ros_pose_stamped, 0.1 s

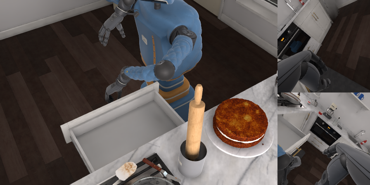R 423 27 365, 1 0 -100, 100 -1 1, 96, tips 17 -13 122, 29 106 123, 6 107 125, -18 107 121. L 493 117 19, -6 13 -99, -86 49 12, 20, tips 17 -28 123, 25 -65 125, 6 -65 124, -14 -65 121. Camera 961 1184 1291, -35 -59 -73, -85 53 -2
right_pose: {position: {x: 0.4228, y: 0.0270, z: 0.3647}, orientation: {x: 0.709, y: 0.705, z: 0.002, w: 0.005}}
right_gripper: {position: 0.0960}
right_thumb: {thumb_x: 0.0168, thumb_y: -0.0127, thumb_z: 0.1219}
right_index: {index_x: 0.0291, index_y: 0.1060, index_z: 0.1235}
right_middle: {middle_x: 0.0056, middle_y: 0.1070, middle_z: 0.1246}
right_ring: {ring_x: -0.0180, ring_y: 0.1068, ring_z: 0.1211}
left_pose: {position: {x: 0.4933, y: 0.1169, z: 0.0187}, orientation: {x: -0.498, y: 0.864, z: 0.072, w: 0.007}}
left_gripper: {position: 0.0198}
left_thumb: {thumb_x: 0.0172, thumb_y: -0.0283, thumb_z: 0.1231}
left_index: {index_x: 0.0251, index_y: -0.0647, index_z: 0.1247}
left_middle: {middle_x: 0.0056, middle_y: -0.0646, middle_z: 0.1242}
left_ring: {ring_x: -0.0142, ring_y: -0.0654, ring_z: 0.1210}

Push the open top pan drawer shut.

right_pose: {position: {x: 0.4228, y: 0.0272, z: 0.3648}, orientation: {x: 0.709, y: 0.706, z: 0.002, w: 0.004}}
left_pose: {position: {x: 0.4923, y: 0.1261, z: 0.0178}, orientation: {x: -0.498, y: 0.864, z: 0.072, w: 0.007}}
left_gripper: {position: 0.0199}
left_thumb: {thumb_x: 0.0171, thumb_y: -0.0284, thumb_z: 0.1231}
left_index: {index_x: 0.0249, index_y: -0.0648, index_z: 0.1248}
left_middle: {middle_x: 0.0056, middle_y: -0.0647, middle_z: 0.1243}
left_ring: {ring_x: -0.0146, ring_y: -0.0649, ring_z: 0.1210}
